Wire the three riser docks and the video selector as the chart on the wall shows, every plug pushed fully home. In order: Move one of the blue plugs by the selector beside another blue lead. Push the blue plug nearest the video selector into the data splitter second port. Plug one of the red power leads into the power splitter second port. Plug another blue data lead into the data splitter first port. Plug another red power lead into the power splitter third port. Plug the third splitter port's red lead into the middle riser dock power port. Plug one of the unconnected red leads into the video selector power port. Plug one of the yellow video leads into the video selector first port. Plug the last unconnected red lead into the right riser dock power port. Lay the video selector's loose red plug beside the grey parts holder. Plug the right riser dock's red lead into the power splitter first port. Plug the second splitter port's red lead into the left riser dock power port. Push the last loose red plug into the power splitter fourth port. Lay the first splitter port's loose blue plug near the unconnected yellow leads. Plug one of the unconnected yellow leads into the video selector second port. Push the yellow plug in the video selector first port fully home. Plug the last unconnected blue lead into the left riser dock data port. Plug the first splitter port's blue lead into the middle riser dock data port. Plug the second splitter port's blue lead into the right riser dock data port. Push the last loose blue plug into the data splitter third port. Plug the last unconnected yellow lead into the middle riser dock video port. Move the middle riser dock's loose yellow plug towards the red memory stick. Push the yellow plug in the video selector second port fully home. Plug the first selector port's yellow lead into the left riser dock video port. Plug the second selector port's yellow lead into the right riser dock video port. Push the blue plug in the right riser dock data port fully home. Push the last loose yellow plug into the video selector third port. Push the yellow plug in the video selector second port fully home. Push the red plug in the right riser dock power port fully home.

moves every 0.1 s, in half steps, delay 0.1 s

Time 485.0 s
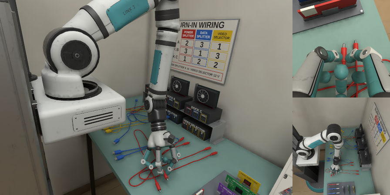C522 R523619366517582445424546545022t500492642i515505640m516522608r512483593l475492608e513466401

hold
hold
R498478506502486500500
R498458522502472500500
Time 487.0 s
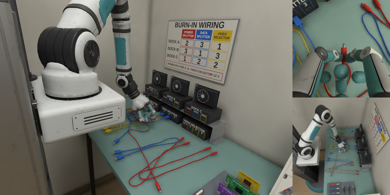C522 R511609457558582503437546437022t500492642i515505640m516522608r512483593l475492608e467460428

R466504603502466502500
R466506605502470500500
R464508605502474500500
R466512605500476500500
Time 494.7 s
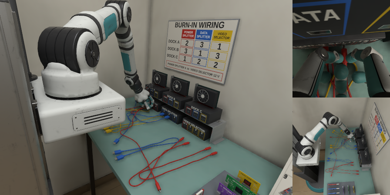C522 R511622517546584527469544415020t500494640i517506640m516522608r512483593l475492608e470486442

hold
R504498500500500498500
hold
hold
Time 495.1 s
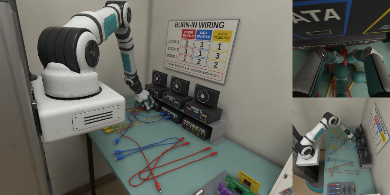C522 R512622517547584527470544415020t500494640i517506640m516522608r512483593l475492608e470486442

R500494494500500502500
R495492492
R491494491498500502500
R489496489
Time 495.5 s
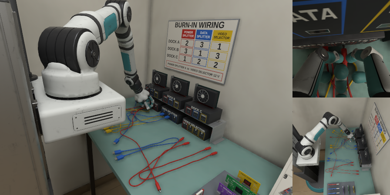C522 R511622516546585526469543415020t500494640i517505640m516522608r512483593l475492608e470485442

R491496493
hold
hold
hold
R502506498504502494500
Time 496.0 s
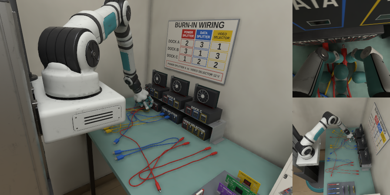C522 R510622515546585526469542415020t500494641i517505640m516522608r512483593l475492608e469484442

R504514500507504487500
R504510504
R506500504504502496500
R506496502
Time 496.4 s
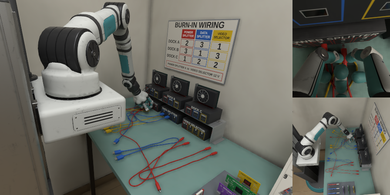C522 R511624516551582527470547417020t500494640i517505640m516522608r512483593l475492608e468487443

R504498500
R504496502
R504494502502500498500
hold
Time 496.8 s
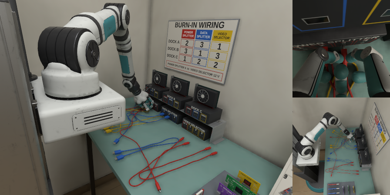C522 R511624517552581528470547417020t500495640i517505640m516522608r512483593l475492608e468488443

hold
R504496502502498498500
R506494504506498494500
R506494504506500494500
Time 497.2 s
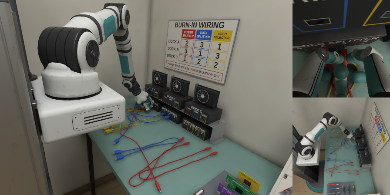C522 R512623517553580529471549418019t500496639i517506640m516522608r512483593l475492608e468488444

R506494504506500494500
R506496506505500492500
R508496505505500492500
R508494505506500494500
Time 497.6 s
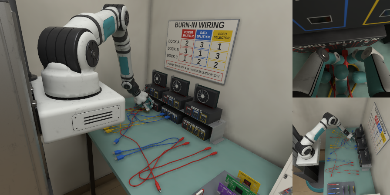C522 R512624518557576531473553419018t500497639i517507639m516522608r512483593l475492608e467490444

R508494503506500494500
R504494500
R502494496
R502494496502500498500
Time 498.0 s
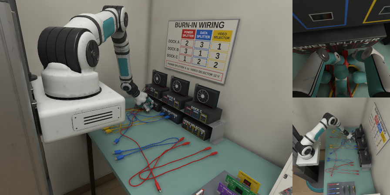C522 R512623518559574533475556421018t500497639i517508639m516522608r512483593l475492608e466490444

hold
hold
R498494496
R491494491
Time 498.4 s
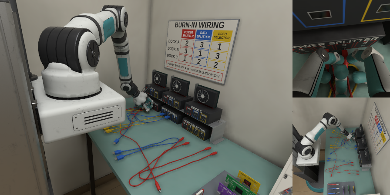C522 R512623517559573533475556421019t500496639i517507639m516522608r512483593l475492608e466490444

R487496489
R485496487
hold
hold
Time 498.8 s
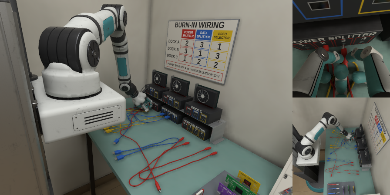C522 R510623516560573534476556421020t500494640i518504641m516522608r512483593l475492608e465488444

hold
hold
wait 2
R498498496
hold
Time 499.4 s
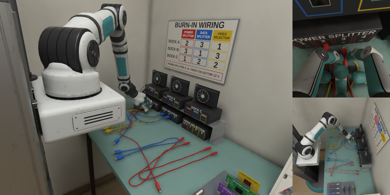C522 R510623516560573534476556421020t500494640i518504641m516522608r512483593l475492608e465489444

R498498498
hold
hold
hold
R502496496496502506500
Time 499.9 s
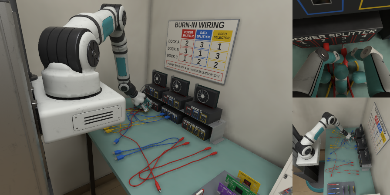C522 R509623516560573534476556421020t500494640i518504641m516522608r512483593l475492608e465489444

R502496498493504511500
R504494500491504513500
R504496500491504515500
R504496498491506515500
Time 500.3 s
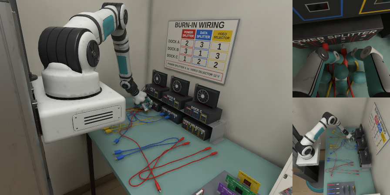C522 R510623516553580527468548418020t500494640i518504641m516522608r512483593l475492608e467487443

R502494498493504513500
R500494500497502508500
hold
hold
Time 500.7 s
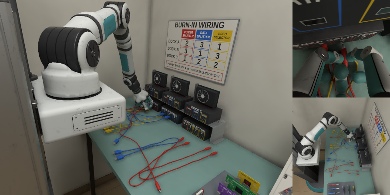C522 R510623516548584523463544418020t500494640i518504641m516522608r512483593l475492608e468487443

hold
R504506500500502500500
R508512501498502502500
R508508501
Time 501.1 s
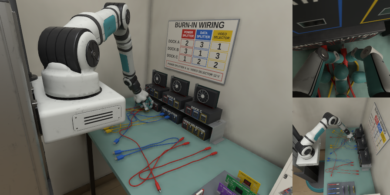C522 R511625516548585522462543418020t500494640i518504641m516522608r512483593l475492608e469488443

R506500502
R504494502502500498500
R504490502504500496500
R504490502
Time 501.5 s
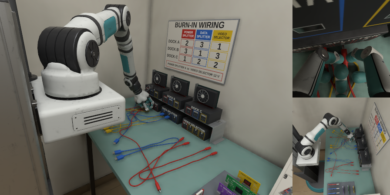C522 R511624517549584522463543418019t500495639i518505640m516522608r512483593l475492608e469489444

R504492502502500498500
hold
hold
R500500498500500500500
